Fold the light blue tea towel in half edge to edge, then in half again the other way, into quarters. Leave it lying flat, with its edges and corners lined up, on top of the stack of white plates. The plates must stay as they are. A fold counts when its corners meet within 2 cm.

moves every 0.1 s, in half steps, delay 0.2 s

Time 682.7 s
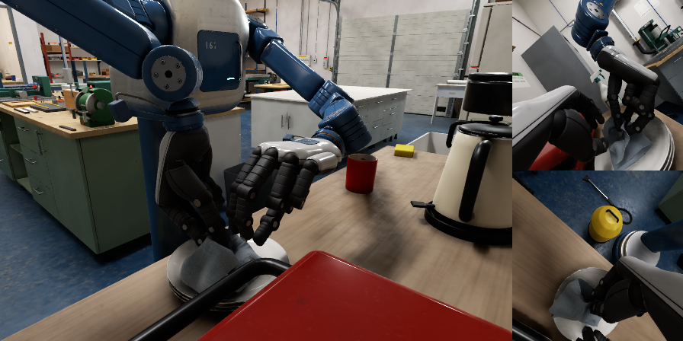C519 R484570365557572460446569548000t517554678i534567677m504573679r485561579l469559572e376448388 L498562360459579454552561559031t521459677i533407678m509407678r486443594l470444585e561531512

hold
hold
hold
L501496504
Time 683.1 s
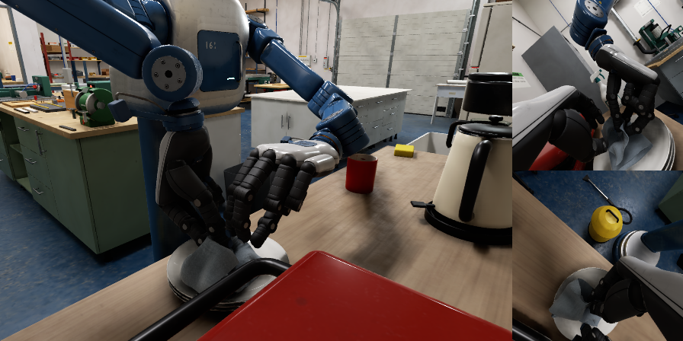C519 R484570365557572460446569548000t517554678i534567677m504573679r485561579l469559572e376448388 L498562360459579454552562559031t521459677i533407678m509407678r486443594l470444585e561531512

hold
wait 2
L492504496498500501500e483500487
L484514491497500503500e476500481
L481518488497500503500e470504481
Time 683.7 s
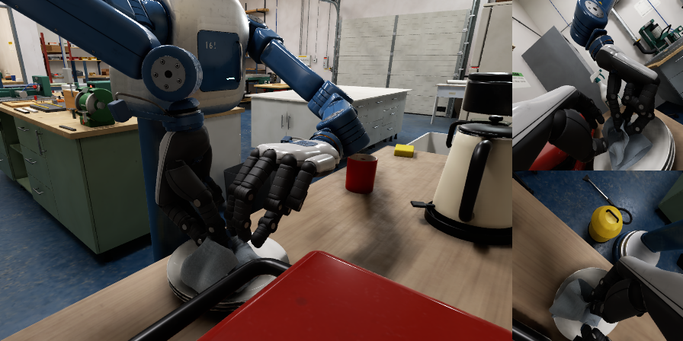C519 R484570365557572460446569548000t517554678i534567677m504573679r485561579l469559572e376448388 L498562360459579453552562559031t521459677i533407678m509407678r486443594l470444585e561531512

L486518490497500503500e469508483
L489518493495500504500e468514488
L492516494495498504500e469516490
L492512494495498504500e471512489
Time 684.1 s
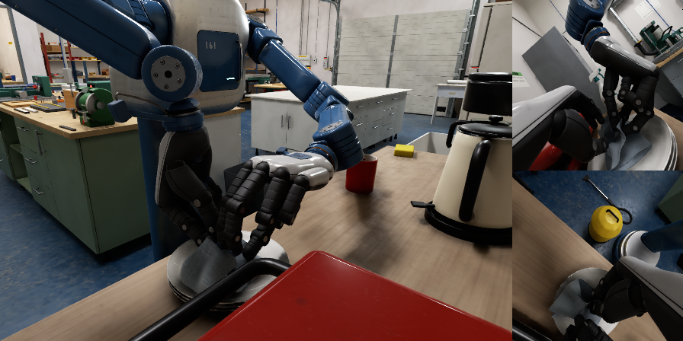C519 R484570365557572460446569548000t517554678i534567677m504573679r485561579l469559572e376448388 L494567356457576451550565557031t521459677i533407678m509407678r486443594l470444585e556533509

L490508495495500504500e474506486
L489504493e475500483
L488498489498500501500e475496481
L483494489498500501500e473490477
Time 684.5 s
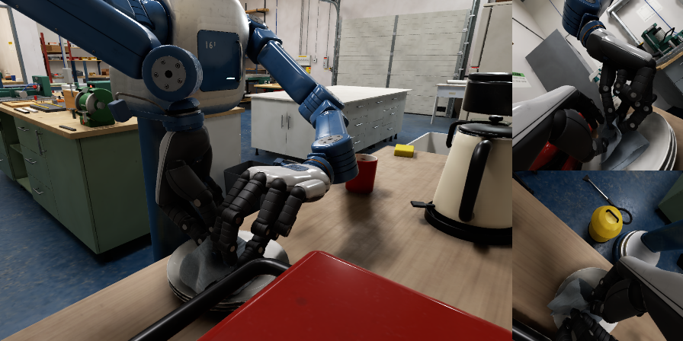C519 R484570365557572460446569548000t517554678i534567677m504573679r485561579l469559572e376448388 L492569354455574449549568555031t521459677i533408678m509407678r486443594l470444585e553534508

L485496488e475488477
L489494493e480492484
Le486496490
hold
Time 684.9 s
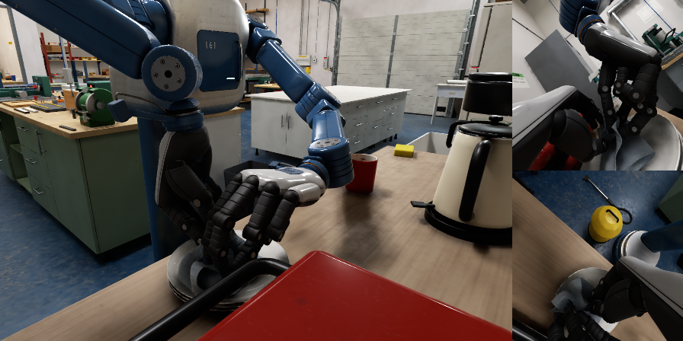C519 R484570365557572460446569548000t517554678i534567677m504573679r485561579l469559572e376448388 L489569351455573449548568555031t521459677i533407678m509407678r486443594l470444585e550533505

hold
L500496506498500501500t500497500i500502500m500502500
L503496508t500494500i500506500m500505500e497496497
L503494509498500501500t500494500m500505500e503492497
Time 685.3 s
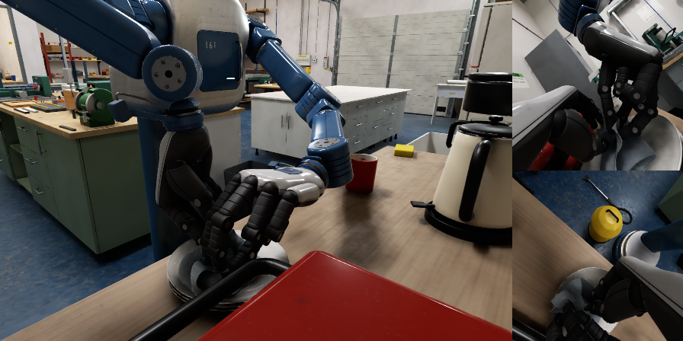C519 R484570365557572460446569548000t517554678i534567677m504573679r485561579l469559572e376448388 L490569352455573449548568555030t521459677i533408678m509408678r486443594l470444585e550533505

L503492509t500494500i500506500m500505500e503492497
L501494508t500495500i500506500m500505500e495498498
L503494508498500501500t500495500i500507500m500505500e492500496
Lt500495500i500507500m500506500
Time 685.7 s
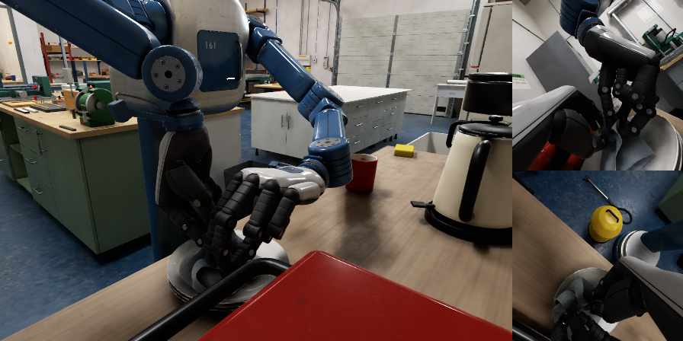C519 R484570365557572460446569548000t517554678i534567677m504573679r485561579l469559572e376448388 L490568353455572448548569554016t521451677i534414679m509414678r486443594l470444585e553532506

Lt500495500i500508499m500506500
L500496506t500495500i500508499m500506500
Lt500495500i500508499m500506500
Lt500495500i500507500m500506500
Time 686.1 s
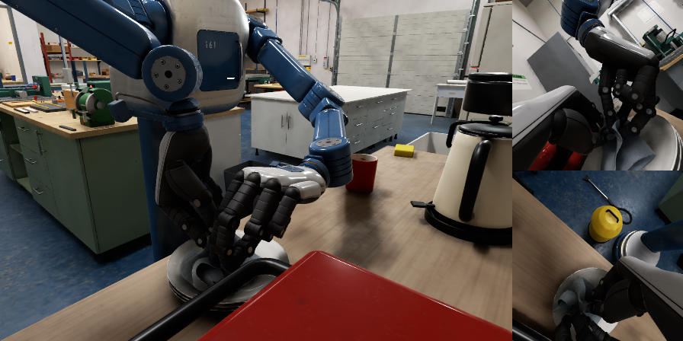C519 R484570365557572460446569548000t517554677i533567677m504573679r485561579l469559572e376448388 L490568353454572448548569554001t521445677i534423679m509422678r486443594l470444585e553532506

Lt500494499i500507499m500507499
Lt500496499i499504499m500503499
Lt501482494i497509496m499509495r500500498l500500498
Lt502470489i495514494m498515492r500500496l501500496
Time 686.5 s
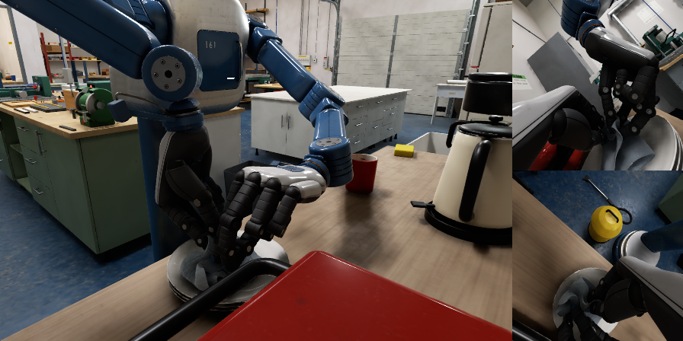C519 R484570365557572460446569548000t517554677i533567677m504573679r485561579l469559572e376448388 L490568353454572448548569554000t521446678i535427679m509424680r486443594l470444585e553532507

Lt504462484i495519492m498519490r500500496
Lm499513493r500500496l501499496
Lr500500496l501499496
Li493517493r500500496
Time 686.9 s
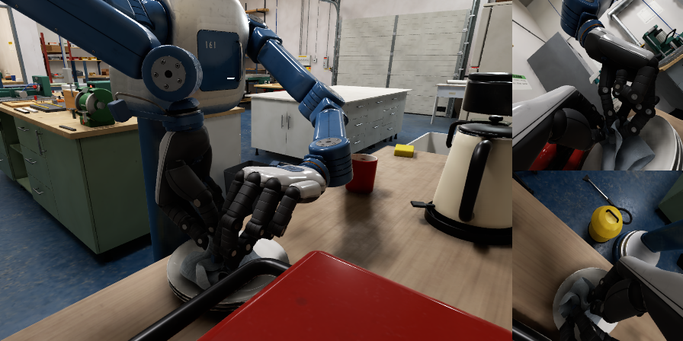C519 R484570365557572460446569548000t517554677i533567677m504573679r485561579l469559572e376448388 L490568353454572448548569554000t521440676i536428678m509430677r486443589l470444580e553532507

L501496504r500499496l500499497
L507496508r499499496l500499497
L514494510r499499496l500499497
L518494511r499499497l500499497
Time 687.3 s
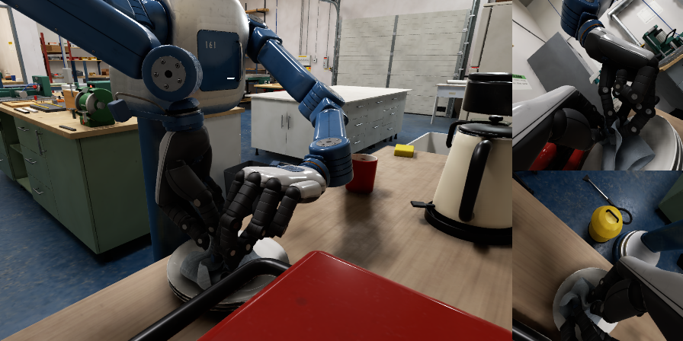C519 R484570365557572460446569548000t517554677i533567677m504573679r485561579l469559572e376448388 L491568353454572448548569554000t521440676i536428679m509430677r486442584l470443576e554532507

L518492511r500499497
L521492512t504468486r500498498l500499498
L520494510
L515496507r499498499
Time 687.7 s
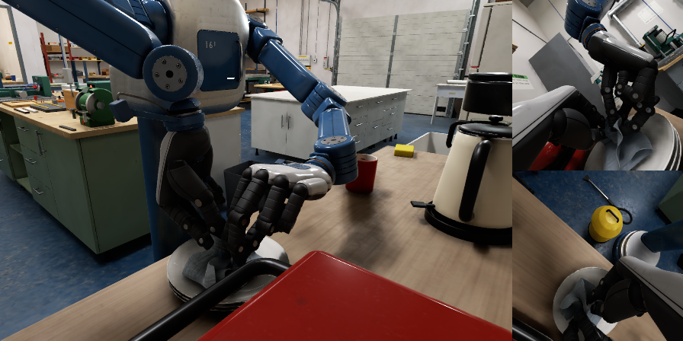C519 R485570365557572461446569548000t516554677i533565676m504573679r485561579l469559572e377448388 L494567355454572448548569554000t521439676i537427679m509429677r486441580l469441573e556532509

Lr499498499
L508498506500500500500
hold
Rt509537485
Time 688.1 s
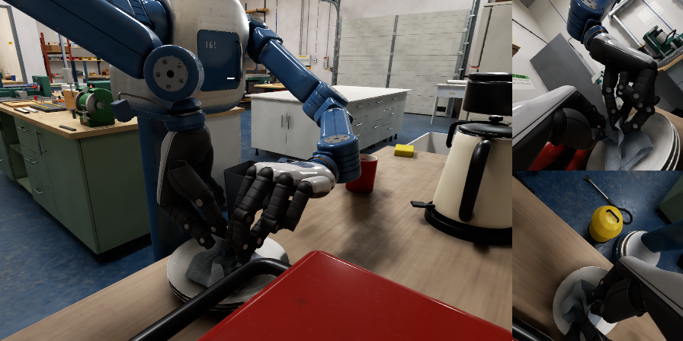C519 R485570365557572461446569548000t516554677i533565676m504573679r485561579l469559572e377448388 L495567355454572448547570554000t521439676i537426679m509429677r485439579l469441572e557532509

R494496502t508527490i498497498m504489493r500499502l501499502 L508496504
R492494503t507507496i501511502m504502497r500498505l501498507
R492492503t506493499i502519502m503513499r500497511l501497511
R495492504t507491500i502522502m501513500r500498507 L508498504
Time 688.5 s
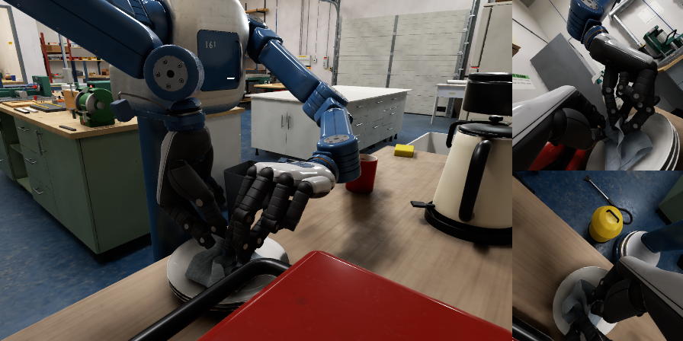C519 R485570365557572461446569548000t515554676i532568677m508576678r486559583l469557576e377447388 L495567355454572448547570554000t521439676i537426679m509429677r485439579l469441572e557532509

R496490506t507490501i500520499m501513501l501499506
R494490506t506493500i499514498m501505500r500500503
R492488507t505494500i500503499m500500499
R490486508i500497501m500498500r500500503
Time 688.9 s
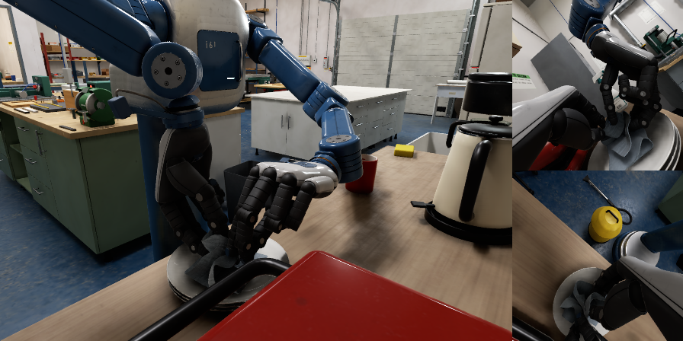C519 R484569366557572461446569548022t520546676i533591677m509589678r486558590l470556584e375447388 L496567355454572448547570554000t521439676i536426679m509429677r485439579l469441572e557532509

R489486510t502506499i500499500m500497499
R487486513t501519496i499496498m500493497r500500498l500500497
R482484517t501529491i499492496m499489495r500500496l501500496
R477480520t501523492i499491497r500500496l501501496e469516509
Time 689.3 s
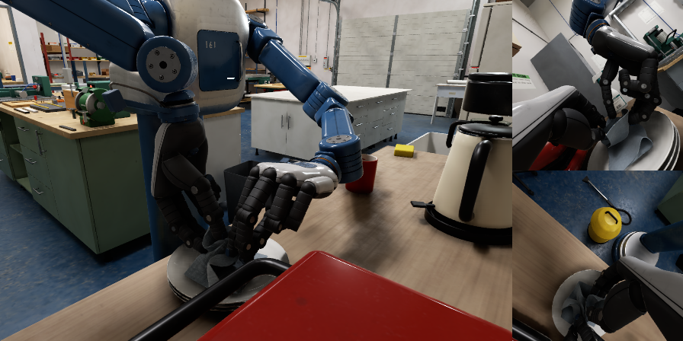C519 R482567367557572461446569548015t523551675i533589677m509585677r486557592l470556584e371448390 L496567355454572448547569554000t521439676i536427679m509429677r485439579l469441572e557532509

R474478522t500511496i499495499r500500496l501501496
R474474515t500507498i499497500m500497499r500501496l501501496
R466468501t500505499i500498500m500498500r500501496
R459462486t500502500i500499500m500499500r500501496l500501497
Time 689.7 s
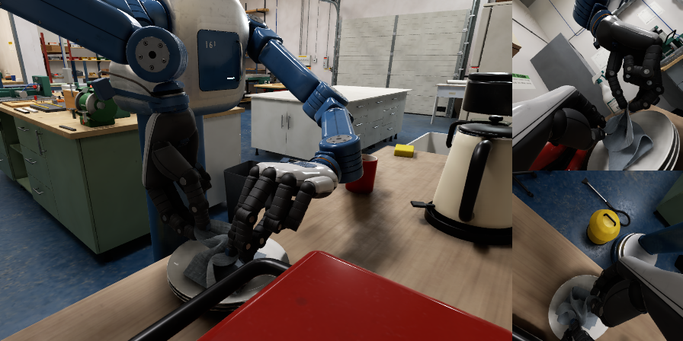C519 R477563370557572460446569548001t523561672i532585676m508581675r486558586l470557578e362452392 L495567356454572448547570554000t521439676i537427679m509429677r485439579l469441572e557532509

R473474488t498480506i501503503m501508504r500499503l500499503
R490490495r500499504
Rl500499503
R501496504r500500503l500500502
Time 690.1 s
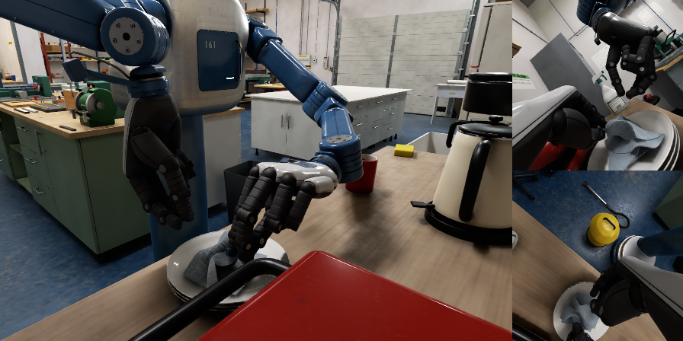C519 R471558368557572461446569548017t521548676i533587678m509586678r486557588l470556580e354456396 L496567355454572448548569554000t521439676i536427679m509429677r485439579l469441572e557532509

R498496505r500500503l500500502 L500496506
R489498510500496500500r500500503l501500502 L500496513500498500500
R482500515500492500500r500500503l501500502 L503496522
R477500520500492500500r500500503l501500502 L505498528498496501500
